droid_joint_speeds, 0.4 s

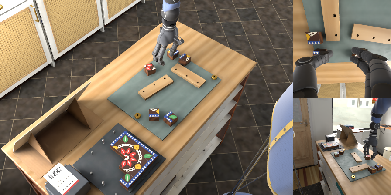R joints 113 58 -143 112 -55 -1 76, 638 -470 92, 1 1 -100, 48 88 1, 53, tips 0 -38 176, 15 37 178, -15 37 178. Torso joints 840. Base. Camera 396 609 1189, 18 -58 -79, -95 -31 1

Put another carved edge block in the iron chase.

[-0.15, 0.38, 0.29, -0.19, -0.25, -0.02, -0.42, 0.66, 0.000, 0.000, 0.000, 0.000, 0.000, 0.000, 0.000, 0.000, 0.000, -0.004, 0.000, 0.000, 0.002]
